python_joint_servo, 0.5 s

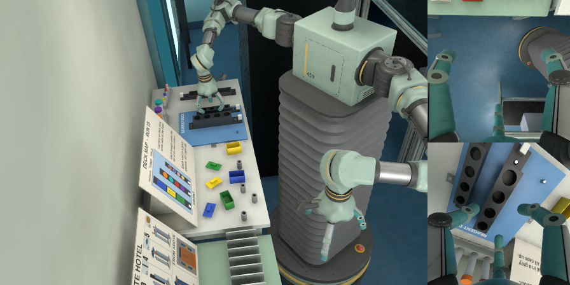R joints 94 89 -119 124 102 -86 5, 287 -446 123, -5 -1 -100, 53 85 -3, 71, tips 0 -44 147, 37 22 147, -37 22 146. L joints 83 65 -75 105 -133 124 -93, 456 381 270, 0 0 -100, 0 -100 0, 142, tips 0 82 147, 71 -41 147, -71 -41 147. Torso joints 511. Base. Camera 962 723 1136, -36 -64 -67, -81 57 -11
right.servo_j([1.649, 1.549, -2.078, 2.173, 1.784, -1.502, 0.083])
right.gripper.move(0.071)
right.move_thumb(0.000, -0.044, 0.147)
right.move_index(0.037, 0.022, 0.147)
right.move_middle(-0.037, 0.022, 0.146)
left.servo_j([1.457, 1.129, -1.308, 1.831, -2.328, 2.157, -1.627])
left.gripper.move(0.142)
left.move_thumb(0.000, 0.082, 0.147)
left.move_index(0.071, -0.041, 0.147)
left.move_middle(-0.071, -0.041, 0.147)
torso.move(0.511)
base.move(0.000, 0.000, 0.000)

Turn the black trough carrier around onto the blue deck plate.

right.servo_j([1.641, 1.562, -2.042, 2.017, 1.852, -1.470, 0.314])
right.gripper.move(0.079)
right.move_thumb(0.000, -0.048, 0.147)
right.move_index(0.041, 0.024, 0.147)
right.move_middle(-0.041, 0.024, 0.147)
